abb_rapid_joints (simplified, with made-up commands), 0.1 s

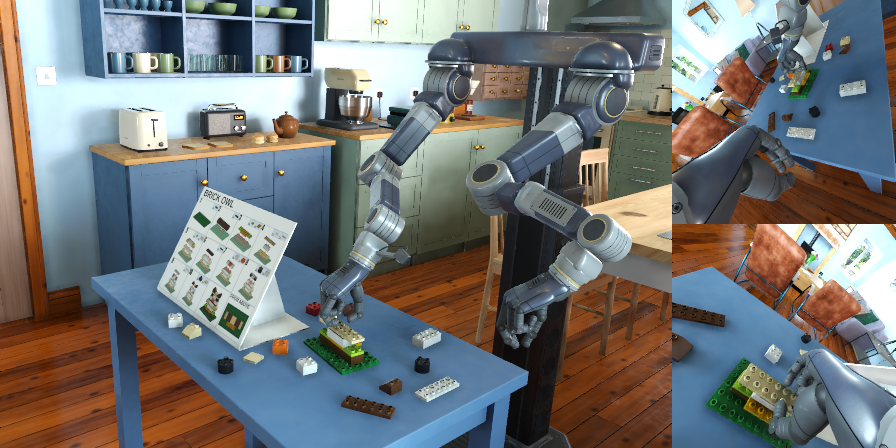R joints 4 44 -68 54 6 -59 67, 591 -15 66, 0 0 -100, 99 -12 0, 12, tips 18 27 107, 18 64 108, 7 44 74, -10 40 66, -21 39 59. L joints -15 52 93 84 -19 -101 -116, 453 329 133, 0 0 -100, -70 71 0, 5, tips 15 -37 125, 24 -57 125, 6 -57 125, -10 -40 66, -22 -39 60. Torso joints 666. Base. Camera 1372 894 641, -61 -74 -28, -77 63 3
T_ROB_R: MoveAbsJ [3.6,43.7,-68.0,54.0,6.5,-58.6,67.0], v10, fine, tool0;
T_ROB_R: g_MoveTo 12.4;
T_ROB_R: Set_thumb [17.5,26.7,106.7];
T_ROB_R: Set_index [17.6,64.3,108.0];
T_ROB_R: Set_middle [6.6,43.9,74.1];
T_ROB_R: Set_ring [-9.6,40.2,65.6];
T_ROB_R: Set_little [-21.3,39.2,59.4];
T_ROB_L: MoveAbsJ [-14.9,52.0,93.2,83.8,-19.3,-100.8,-116.1], v10, fine, tool0;
T_ROB_L: g_MoveTo 4.9;
T_ROB_L: Set_thumb [15.1,-37.2,124.6];
T_ROB_L: Set_index [23.8,-57.0,125.5];
T_ROB_L: Set_middle [6.3,-57.2,125.4];
T_ROB_L: Set_ring [-10.0,-40.2,65.7];
T_ROB_L: Set_little [-21.7,-39.3,59.7];
Set_torso [666.1];
Set_base [0.0,0.0,0.0];

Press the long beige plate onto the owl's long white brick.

T_ROB_R: g_MoveTo 7.7;
T_ROB_R: Set_thumb [17.5,29.7,106.7];
T_ROB_R: Set_index [18.6,59.3,108.0];
T_ROB_R: Set_middle [6.6,43.4,73.5];
T_ROB_R: Set_ring [-9.6,40.2,65.8];
T_ROB_R: Set_little [-20.7,38.6,59.6];
T_ROB_L: g_MoveTo 5.0;
T_ROB_L: Set_thumb [15.6,-36.6,124.7];
T_ROB_L: Set_index [23.8,-56.8,125.4];
T_ROB_L: Set_middle [6.3,-57.9,126.1];
T_ROB_L: Set_ring [-10.0,-40.2,65.8];
T_ROB_L: Set_little [-21.5,-39.3,59.8];
Set_base [0.0,0.2,0.0];
